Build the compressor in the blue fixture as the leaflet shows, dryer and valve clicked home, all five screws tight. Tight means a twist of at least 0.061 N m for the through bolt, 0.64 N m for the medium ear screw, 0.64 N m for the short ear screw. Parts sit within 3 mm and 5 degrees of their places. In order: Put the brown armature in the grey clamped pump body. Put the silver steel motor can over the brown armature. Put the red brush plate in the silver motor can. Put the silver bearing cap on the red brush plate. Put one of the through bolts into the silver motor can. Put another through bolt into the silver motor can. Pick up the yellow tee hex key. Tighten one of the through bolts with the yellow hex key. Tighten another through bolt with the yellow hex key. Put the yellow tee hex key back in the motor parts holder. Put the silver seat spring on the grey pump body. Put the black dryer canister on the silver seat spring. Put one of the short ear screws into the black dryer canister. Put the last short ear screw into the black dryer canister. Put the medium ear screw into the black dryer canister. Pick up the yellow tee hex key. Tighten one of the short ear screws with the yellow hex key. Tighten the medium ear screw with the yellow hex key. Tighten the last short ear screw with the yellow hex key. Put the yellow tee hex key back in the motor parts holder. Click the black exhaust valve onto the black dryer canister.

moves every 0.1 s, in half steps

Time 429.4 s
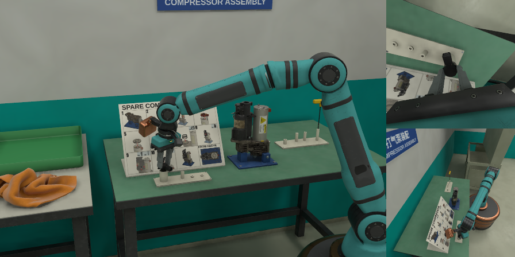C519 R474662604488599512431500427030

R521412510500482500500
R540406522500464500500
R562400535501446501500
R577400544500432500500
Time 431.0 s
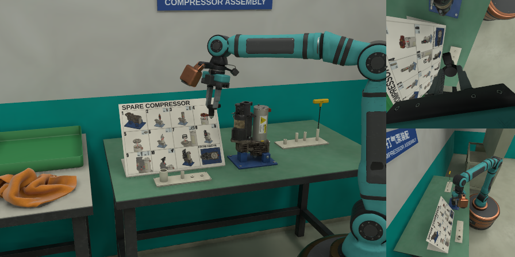C519 R523611631487599488570501429030

R601430556498412499500
R603432556500412500500
R604434556502412499500
R607436557502410499500
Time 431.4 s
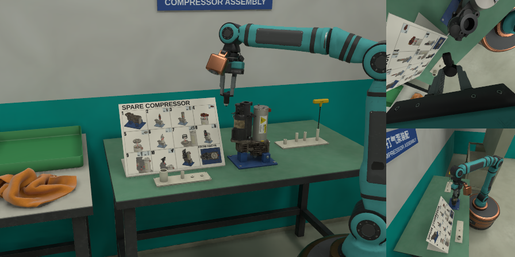C519 R536602639492598484593501463030

R605442558501410497500
R604450558501412497500
R593468552502422498500
R577486544502436498500
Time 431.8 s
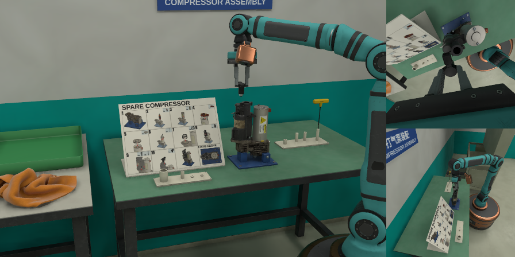C519 R553594648501599483599501514030

R553510529500456498500
R530526516
R513528507500490498500
hold
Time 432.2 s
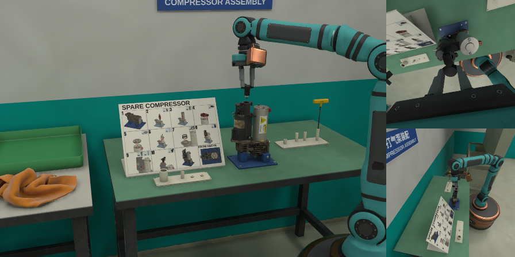C519 R558597651504598483596500528030

hold
hold
hold
R502506500
R502516500
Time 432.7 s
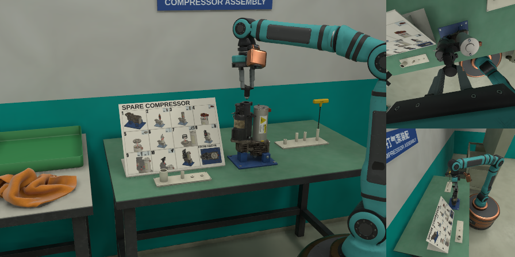C519 R558598651505599484596500528030

R502526500
R502528499
R502526499
R502520499
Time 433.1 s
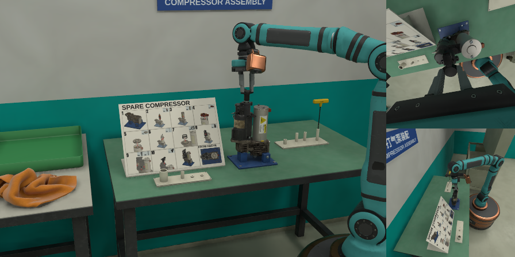C519 R558603651505599484596500528030

R502518499
R502514499
R502510499
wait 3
R502500499
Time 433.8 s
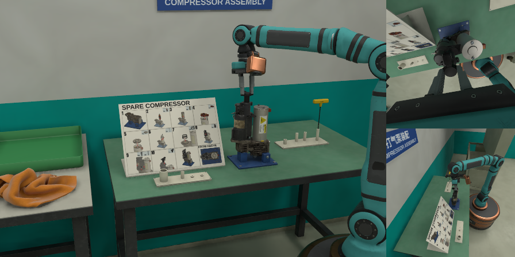C519 R558604651505598483596500528030

R502494499
R502492499
hold
R502492499
hold
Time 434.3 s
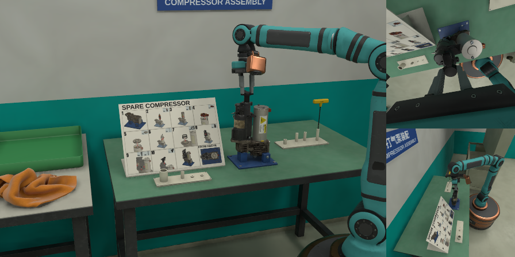C519 R558604651505599484596500528030

hold
hold
R500496500
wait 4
R502502499
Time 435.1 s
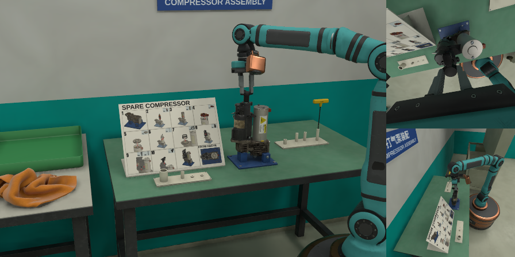C519 R557604651505599484596500528030

R502504499
R502508499
R502508499
hold
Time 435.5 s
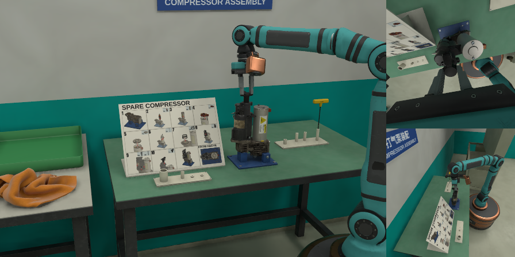C519 R557605651505599484596500528030

R502502499
hold
hold
R502510499
R502522499
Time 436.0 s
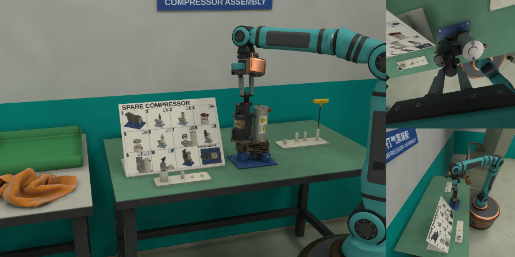C519 R557606651505599484596500528030

R502532499
R502534499
R502534499
R500534498
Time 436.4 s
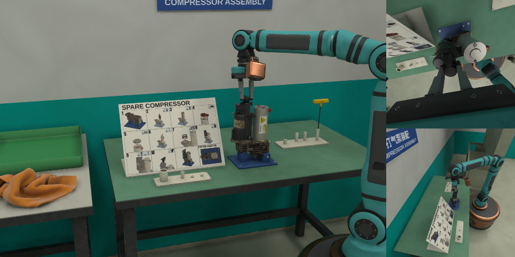C519 R557610651504599484596500528030

R500532498
R500528498
R502522499
hold
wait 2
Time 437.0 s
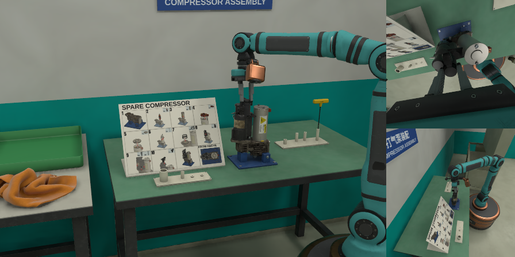C519 R557612652504599483596500528030

R500512498
R500504498
R500498498
R502494499
R502492499
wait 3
R502494499
R502496499500500500514
hold
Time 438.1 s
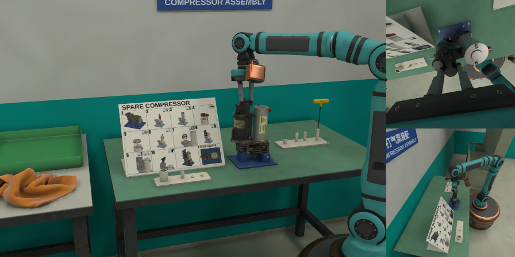C519 R557612651505599484596500528043

R502498499
hold
hold
hold
hold
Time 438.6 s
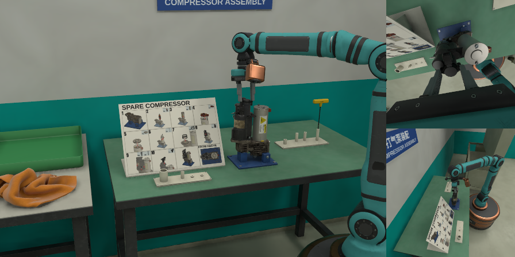C519 R557612651505599484596500528044

R502482500
R501466502
R506448499
R519440490
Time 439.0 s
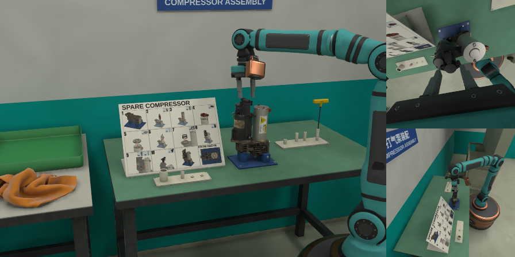C519 R558607652505599483596500528044

R539430475
R559422461500500500540
R559422461502500500540
R549432467500500500540
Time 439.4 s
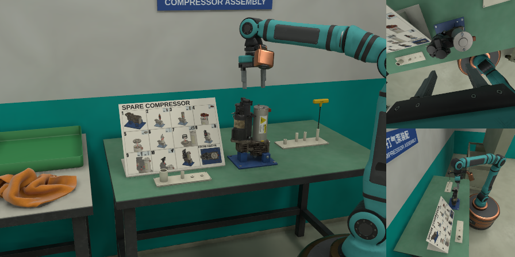C519 R565596647504599484596500528080

R530454481500500500519
hold
hold
hold
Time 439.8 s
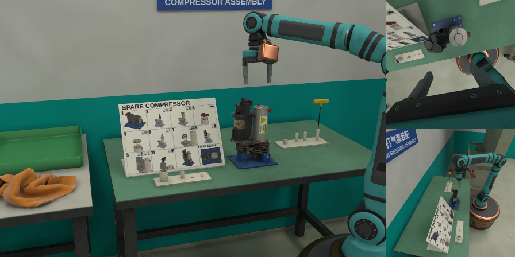C519 R567592645505599484596500528088

hold
hold
hold
hold
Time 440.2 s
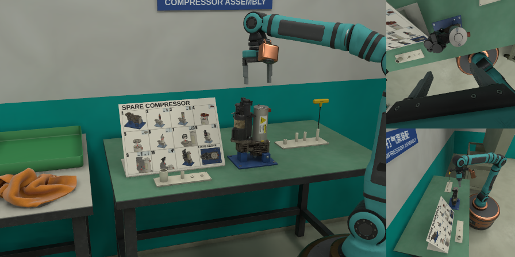C519 R567592645505599484596500528088

hold
hold
hold
hold
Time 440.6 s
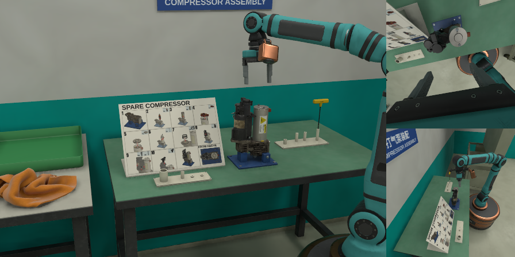C519 R567592645505599484596500528088

done
